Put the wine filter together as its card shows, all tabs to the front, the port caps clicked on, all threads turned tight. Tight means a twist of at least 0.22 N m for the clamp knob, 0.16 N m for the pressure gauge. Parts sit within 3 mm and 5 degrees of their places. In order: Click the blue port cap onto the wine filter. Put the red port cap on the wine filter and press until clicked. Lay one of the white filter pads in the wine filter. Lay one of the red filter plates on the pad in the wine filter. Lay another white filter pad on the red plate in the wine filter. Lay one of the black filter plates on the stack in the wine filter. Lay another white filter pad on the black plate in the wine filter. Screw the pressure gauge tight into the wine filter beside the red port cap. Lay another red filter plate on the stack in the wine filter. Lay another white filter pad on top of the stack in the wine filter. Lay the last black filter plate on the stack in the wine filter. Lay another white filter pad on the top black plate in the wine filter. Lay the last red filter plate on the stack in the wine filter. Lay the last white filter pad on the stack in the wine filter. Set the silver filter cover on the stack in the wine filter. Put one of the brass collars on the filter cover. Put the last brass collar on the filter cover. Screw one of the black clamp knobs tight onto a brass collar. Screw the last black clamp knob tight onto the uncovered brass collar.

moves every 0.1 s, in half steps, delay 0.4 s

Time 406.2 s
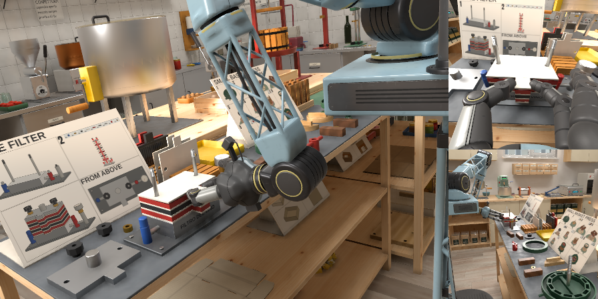C518 R475591470428529563566500575026t500474675i530600675m500523677r470594676e495462448

R507480495t500497500i500503498m500503500r500504498
R509460496500500502500t500492500i500510494m500508500r500512494
R505436507497502504500t500488500i500515491m500513500r500516491
R495420526495504507500t500488500i500515490m500512500r500521488
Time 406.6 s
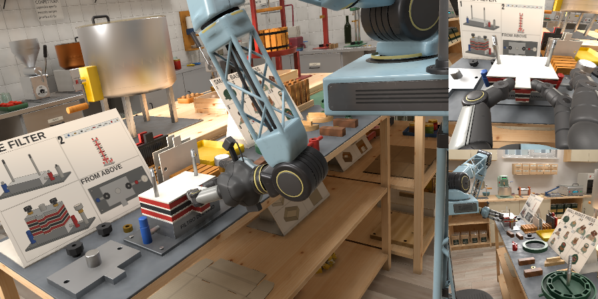C518 R476591470428529563566500575030t500472675i530600675m500525678r470594676e495462448

R480406551492508509500t500493500i500512491r500515491
R468406571488510510500i500509492r500511493
R459418590480512506500i500510491r500507494
R454438603475514503500r500505495
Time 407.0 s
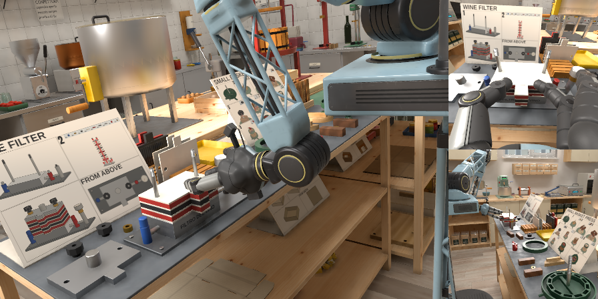C518 R477582470428528563566502575047t500463676i530611668m500534678r470606670e497455449

R451460609469514500500i500507494r500503497
R451478607466512498500i500503497r500505496e561418595
R454486601464510495500i500503497r500505496e575420557
R458486594463506493500i500505496r500504496e580424540
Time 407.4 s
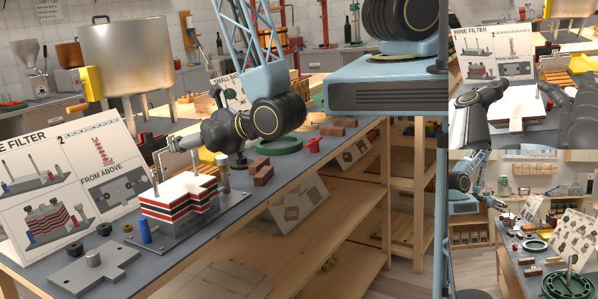C518 R470564486431531565571513569057t500459675i530618663m500539678r470621660e505434465

R460488592463504493500i500503497e572436559
R460492590461500491500e564450581
R463496589461498489500i500505496r500504496
R464494583463494489500i500505496
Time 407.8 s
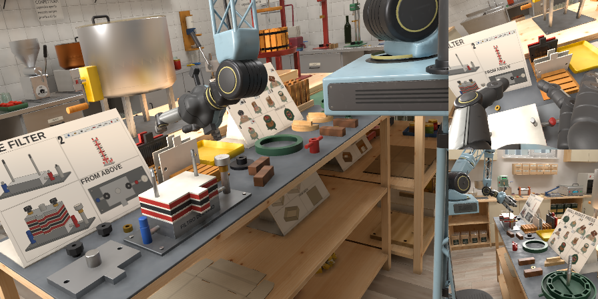C518 R462561505436545562576526559057t500459675i530619662m500539678r470624658e517416484

R465496579464492487500e547478574
R465500577464490485500i500504496e537486560
R465500575465488483500i500502498e528494558
R468502573467484480500e517504570
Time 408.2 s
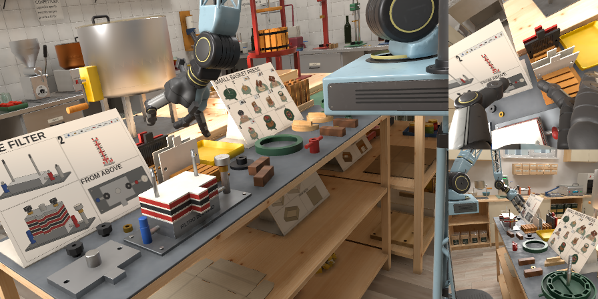C518 R453559525441565547579537549057t500459675i530620661m500539678r470621660e530406498

R468502573472482476500
R468504571472480476500
R465504565472478474500
R467506567475476471500e478544585
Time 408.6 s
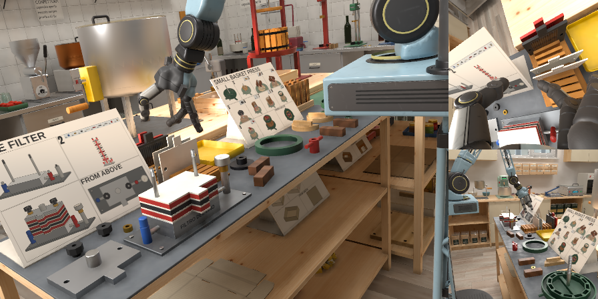C518 R446560540446580525580540545057t500459675i530624657m500539678r470622660e538403512

R465508565477472469500e465556579
R467510567478472467500e456570581
R468512561480474466500e444580569
R471514556487474463500
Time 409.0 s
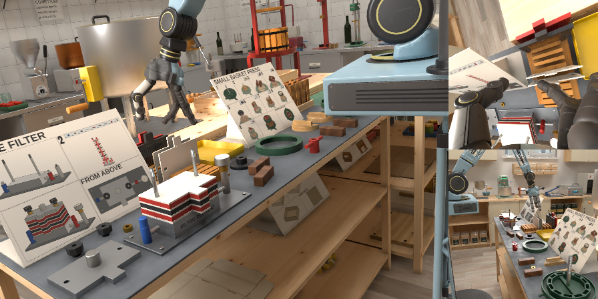C518 R441560553457590505580536548057t500459675i530625657m500539678r470622660e538407527

R473516548491474464500
R473518544493474462500
R474520542493476464500
R474526540494480466500
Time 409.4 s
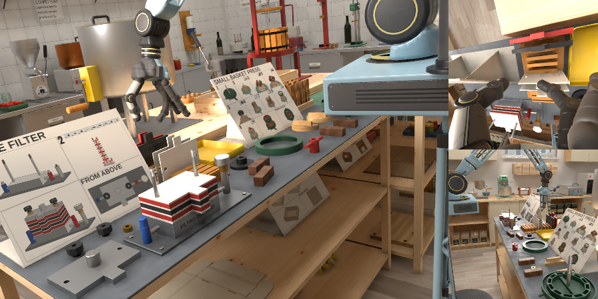C518 R435562566480597485578525558057t500459675i530625657m500539678r470622660e529420542

R475528534497482471500e426612502
R481530523500486480500
R486528510500492490500
R495520505
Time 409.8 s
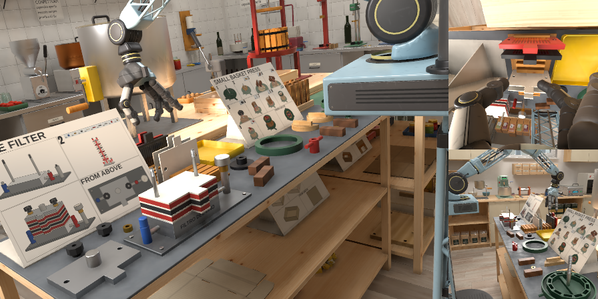C518 R429566577512597477570508571057t500459675i530625657m500539678r470622660e514440548

hold
hold
hold
hold
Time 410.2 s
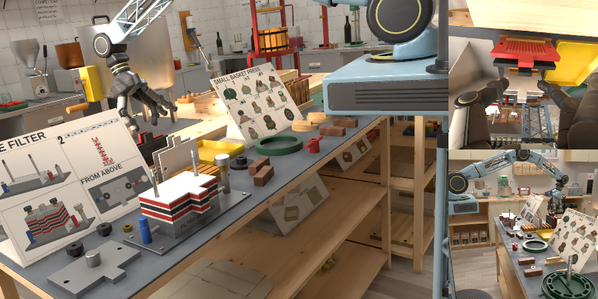C518 R426572582526594478564500577057t500459675i530625657m500539678r470622660e503458549

hold
R502520500t500502500m500498500r500503497
R504540501t500506500m500494500
R504548501t500509500m500491500
R502536502t500511500m500489500
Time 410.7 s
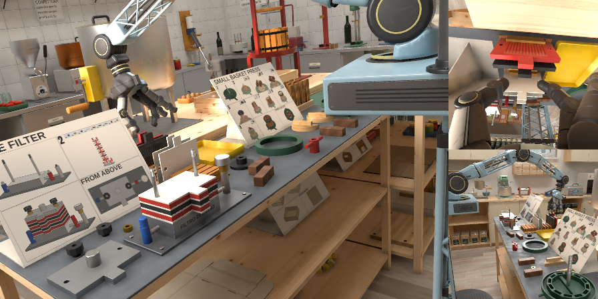C518 R426572582526594478564500577057t500459675i530625657m500539678r470622660e502459549

R502520500t500511500m500488500
Rt500511500m500489500
Rt500501500m500499500
Rt500504499i500497502m500493498r500502498
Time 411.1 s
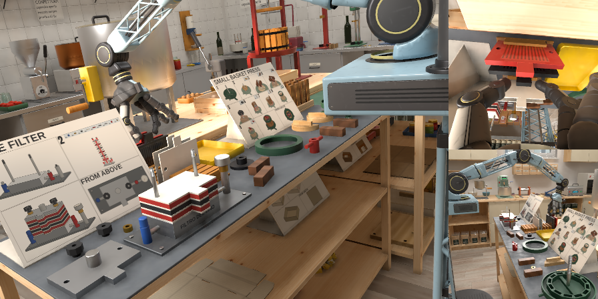C518 R427579582526594478564500577048t500463676i530625657m500535678r470621660e501462550

Rt500511495i500493506m500481492r500499501
Rt500520492i500493506m500469486r500495504
Ri500492506r500493505
Rt500521493i500492506m500469487r500492506
Ri500492506r500492506
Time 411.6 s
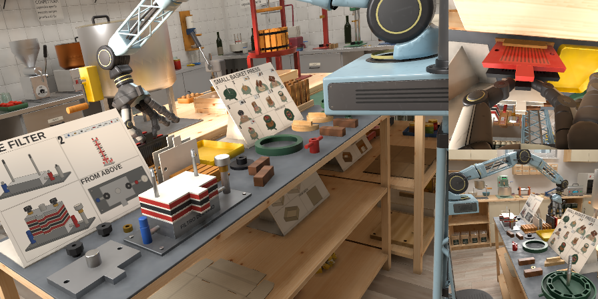C518 R427581582526594478564500577030t500472676i530624657m500525678r470621660e501463550

Ri500492505r500492505
Ri500492505r500494504
Ri500492505r500498501
Ri500492505r500496502
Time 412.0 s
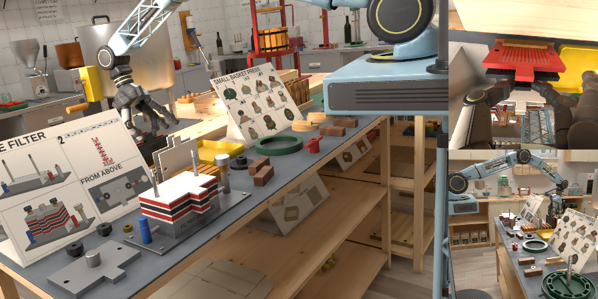C518 R427581582526594478564500577026t500474675i530615665m500523677r470614666e501463550

Ri500492504
hold
Rr500496502
R500496500i500496501r500496502
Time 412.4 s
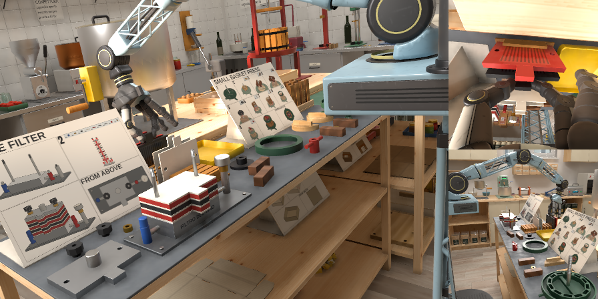C518 R427581582526594478564500577025t500474675i530605671m500523677r470606671e501463550

R500478500
R500454500i500498501r500496501
R500426500
R500404500r500497501
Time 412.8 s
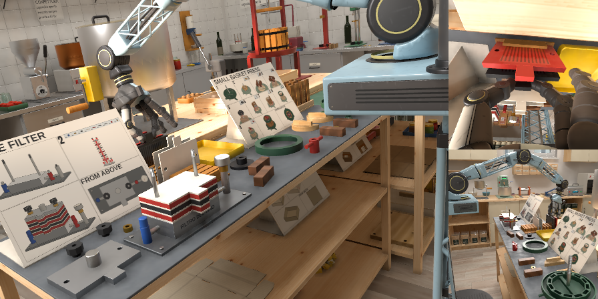C518 R427581582526594478564500577025t500474675i530597675m500523677r470601674e501463550

R500382502
R500372500500502500500e530444493
R503378493500504508500e553426510
R507388483501508518500e575406514
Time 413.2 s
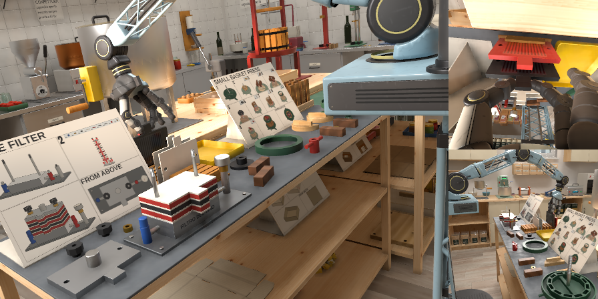C518 R427571582526594478564500577025t500475675i530595676m500523677r470596675e502459549

R510404478501512529500
R510426469500514535500
R508446467501514537500
R510454467501514537500
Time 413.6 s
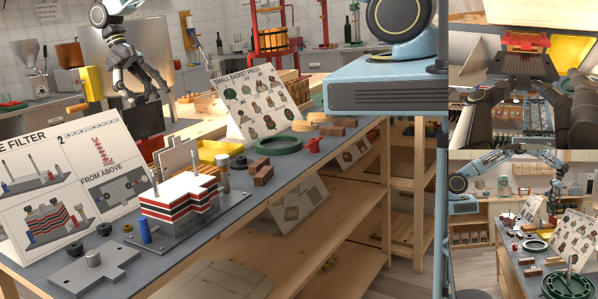C518 R427549581523595479565501576025t500475675i530595676m500523677r470596676e509446548

R513456464503516539500
R513458452504518544500
R515458444506520546500
R518462436508522544500
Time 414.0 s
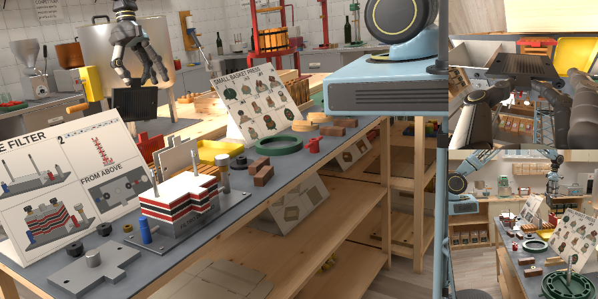C518 R428534576500598479570516570025t500475675i530595676m500523677r470595676e527424546

R521472421510524543500
R522482404513524539500e574440420
R526486393515524538500e564448410
R532488386516522534500e557456413
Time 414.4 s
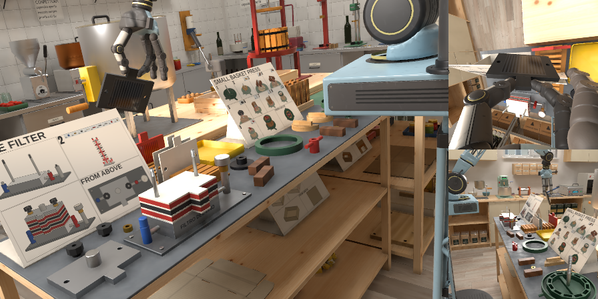C518 R430524565465592485570537561025t500475675i530595676m500523677r470595676e546406538

R538492383519522528500
R542496384520518522500e538474428
R542498386521514518500e528482436
R546502397522512512500e519488443
